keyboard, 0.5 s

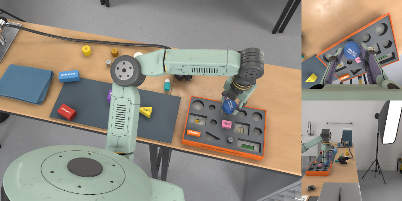R 269 900 457, 0 100 0, 73 0 -69, 46. Camera 1000, -2 89 46, 100 2 0

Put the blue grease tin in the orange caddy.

> a1 f9 w1 x8
